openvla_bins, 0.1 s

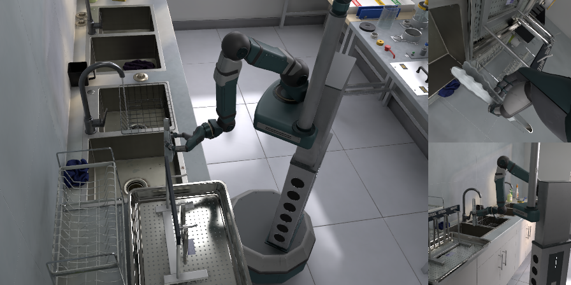R -175 -8 1628, -98 -12 16, -19 75 -63, 26, tips 15 26 125, 24 68 125, 6 65 126. Base. Camera 1376, 7 -70 -71

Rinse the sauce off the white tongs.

140 140 114 129 121 121 30 128 128 128 128 128 128 128 128 128 128 128 128
